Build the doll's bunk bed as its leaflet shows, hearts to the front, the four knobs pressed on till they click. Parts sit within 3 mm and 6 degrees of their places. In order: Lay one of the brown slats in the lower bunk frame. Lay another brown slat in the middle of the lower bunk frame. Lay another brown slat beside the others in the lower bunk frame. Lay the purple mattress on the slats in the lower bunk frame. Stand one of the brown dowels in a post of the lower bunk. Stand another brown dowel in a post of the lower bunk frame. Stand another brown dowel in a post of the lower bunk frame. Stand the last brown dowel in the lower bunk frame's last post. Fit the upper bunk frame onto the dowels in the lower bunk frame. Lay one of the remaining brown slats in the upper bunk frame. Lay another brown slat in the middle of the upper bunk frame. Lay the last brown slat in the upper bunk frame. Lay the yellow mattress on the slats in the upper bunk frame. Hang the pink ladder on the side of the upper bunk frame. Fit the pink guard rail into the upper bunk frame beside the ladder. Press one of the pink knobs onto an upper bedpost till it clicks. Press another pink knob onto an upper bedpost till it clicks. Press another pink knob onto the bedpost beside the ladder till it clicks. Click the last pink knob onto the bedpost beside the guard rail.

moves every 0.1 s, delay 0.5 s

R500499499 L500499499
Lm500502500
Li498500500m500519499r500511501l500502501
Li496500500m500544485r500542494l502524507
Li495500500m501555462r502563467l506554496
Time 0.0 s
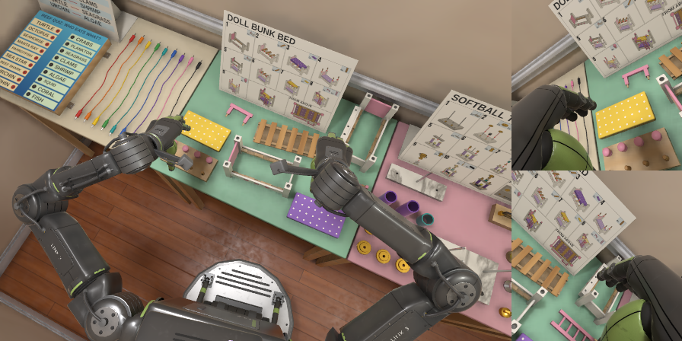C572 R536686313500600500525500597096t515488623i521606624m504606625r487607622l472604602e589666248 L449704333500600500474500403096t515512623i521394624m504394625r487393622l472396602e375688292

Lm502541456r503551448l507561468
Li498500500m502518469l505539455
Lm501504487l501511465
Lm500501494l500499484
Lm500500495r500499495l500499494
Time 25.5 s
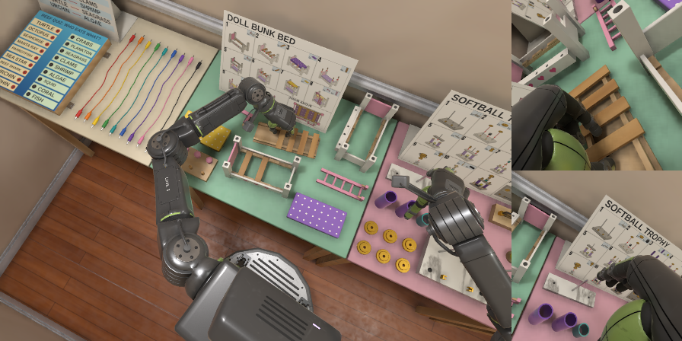C572 R593686295500600500559500581096t515488623i521606624m504606625r487607622l472604602e619666215 L521761367501600501404501529016t515475624i515432625m507457574r490460566l479461560e438714333

hold
Lt500496500i501506500
Lt500496500i501506500
Lt500500499i500502499
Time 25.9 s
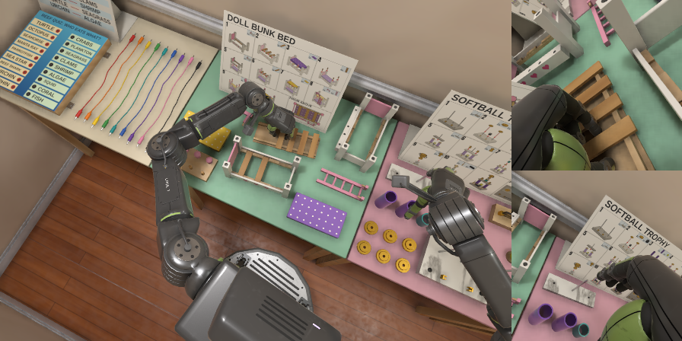C572 R593686295500600500559500581096t515488623i521606624m504606625r487607622l472604602e619666215 L521763367501600501404501529015t515475624i515432626m507457574r490460566l479461560e438715333

Lt500495499i500506498r500500499l500500499
Lt501491497i501509496m500500497r500500497l500500497
Lt501488497i502510497l501500497
Lm500500497r500500497
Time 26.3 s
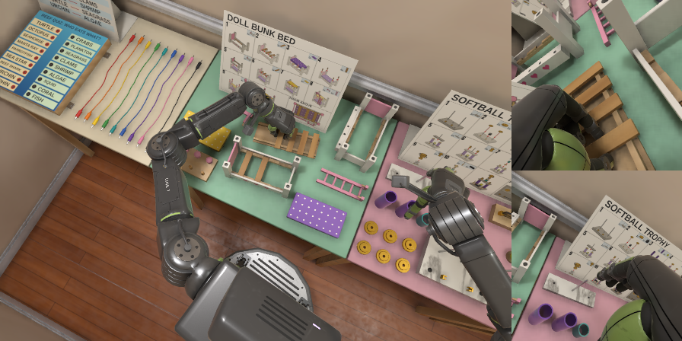C572 R593686295500600500559500581096t515488623i521606624m504606625r487607622l472604602e619666215 L521763367501600501404501529008t515471624i516438626m507457574r490460566l479461560e438715333

Li502510497m500500497r500500497l501499497
Lm500500497
Lm500500497r500500497l500500498
Lm500500497r500500497l500500498
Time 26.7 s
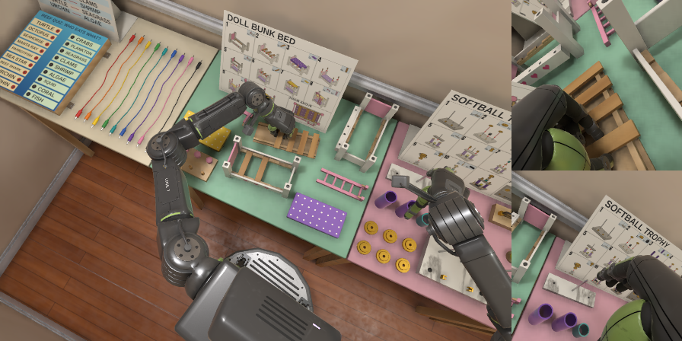C572 R593686296500600500559500581096t515488623i521606624m504606625r487607622l472604602e619666215 L521763367501600501404501529007t515470624i516440625m507456572r490460564l479461557e438715333

L500493499
L500485498m500500497r500499498l500499498
L500473496500500498500
L499462491501501496500
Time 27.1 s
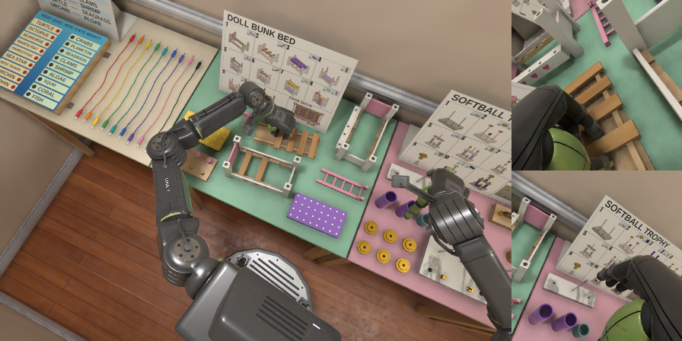C572 R593686295500600500559500581096t515488623i521606624m504606625r487607622l472604602e619666215 L521763367501600501404501529007t515470624i516439625m507456568r490460560l479460555e438715333

L498459482501502494500t502489497m500499498r499499499l500499499
L497463471501502492500
L495473461501503491500
L494482452501503491500r500499499l500499499
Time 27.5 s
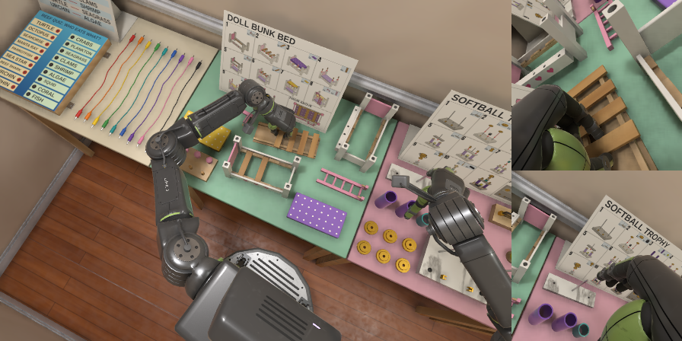C572 R593686296500600500559500581096t515488623i521606624m504606625r487607622l472604602e619666215 L521757366502600501404502529007t515470624i516439625m507456565r491459558l479460552e437713333

L495492450501502491500e468492484
L495500452501502492500e469491483
L496510461500502493500
L497520472500502494500
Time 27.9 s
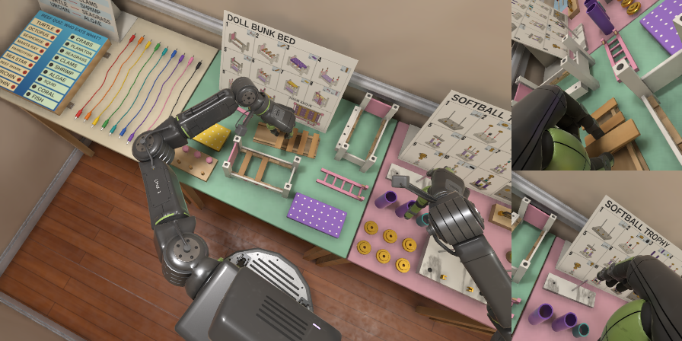C572 R593686295500600500559500581096t515488623i521606624m504606625r487607622l472604602e619666215 L520741355514599503406512532007t516469624i516439625m507455563r490459557l478459552e427709330

L498523484500502496500
L499521492500501498500
L500515497500500499500
hold
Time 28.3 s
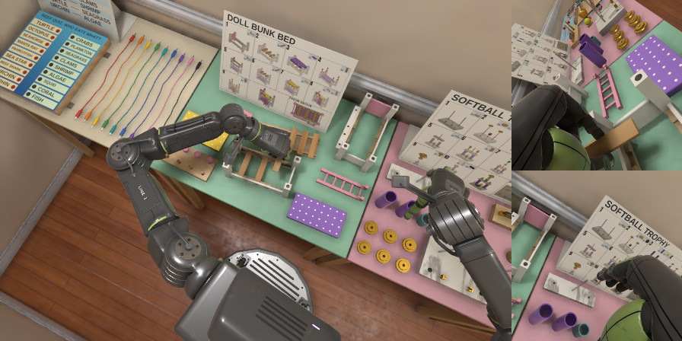C572 R593686295500600500559500581096t515488623i521606624m504606625r487607622l472604602e619666215 L518741335525597504409522536007t516469624i516439625m507455563r490458556l478458551e413706323

hold
hold
hold
L500499498501500499500
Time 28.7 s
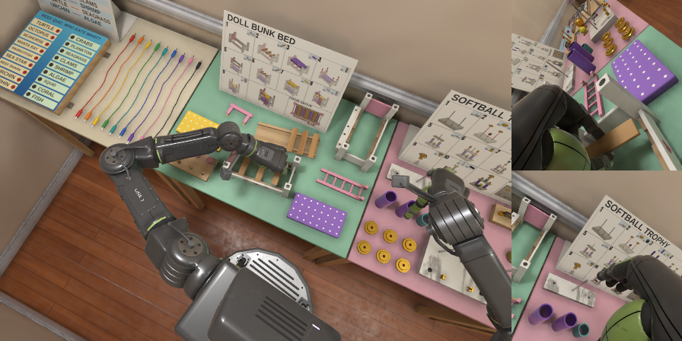C572 R593687296500600500559500581096t515488623i521606624m504606625r487607622l472604602e619666215 L518750331529596504411526537007t516469624i516439625m507455563r490458556l478458551e411707321

L500501498
L500503498
L500504499
L500505499
L500504497
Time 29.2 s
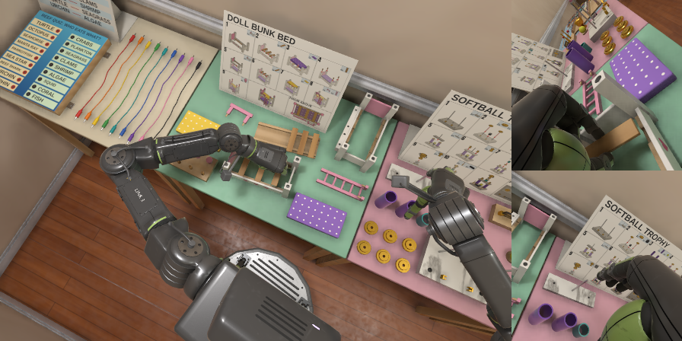C572 R593686296500600500559500581096t515488623i521606624m504606625r487607622l472604602e619666215 L518751331530595504411527537007t516469624i516439625m507455563r490458556l478458551e411707321

L499503496
L499504497498500501500
L500504499495500502500
L501504500494500502500
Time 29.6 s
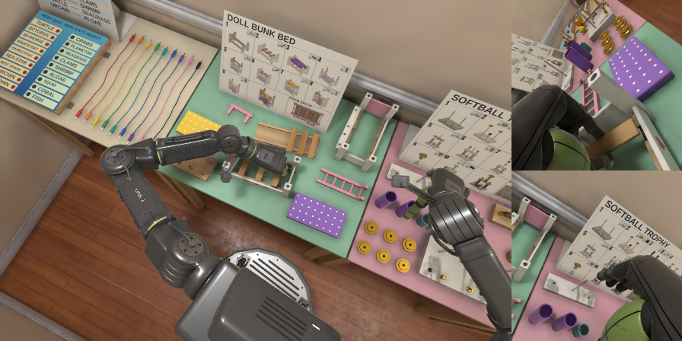C572 R593686296500600500559500581096t515488623i521606624m504606625r487607622l472604602e619666215 L518753330530595504411527537007t516469624i516439625m507455563r490458556l478458551e411708321

L501504501494500502500
L501505501494500502500
L500504500495501502500
L499501500
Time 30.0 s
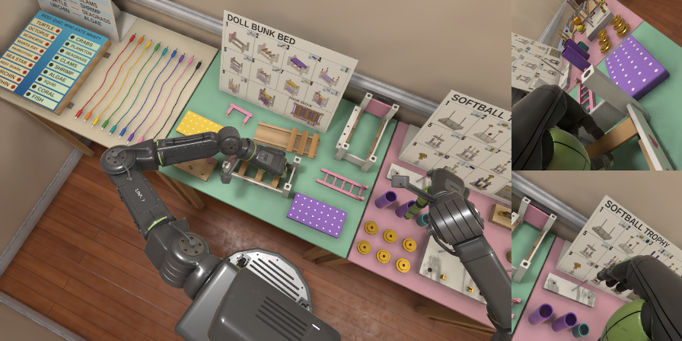C572 R593686295500600500559500581096t515488623i521606624m504606625r487607622l472604602e619666215 L517755330529596501411527536007t516469624i516439625m507455563r490458556l478458551e411709321

L498498500500500502500
L499498499502500507500
L501500498504500511500
L502500499503499508500
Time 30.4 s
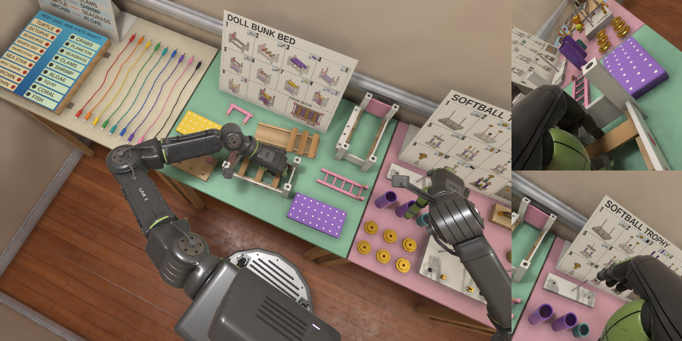C572 R593686296500600500559500581096t515488623i521606624m504606625r487607622l472604602e619666215 L518758330526596492410527534007t516469624i516439625m507455563r490458556l478458551e414711322

L501499499
hold
hold
Lt501493498i500507498r500499500
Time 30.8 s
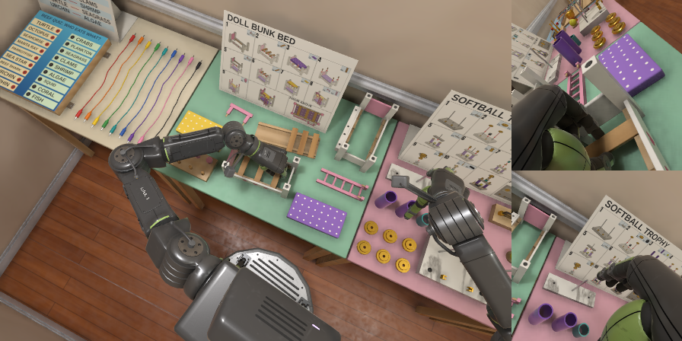C572 R593686295500600500559500581096t515488623i521606624m504606625r487607622l472604602e619666215 L517758330517598494408518535007t516469624i516439625m507455563r490458556l478458551e416711324

Lt500498500i500502500r500499500
Lt500501500i500499500r500501500
Lt500503500i500497500r500501500
Lt500504500i500497500
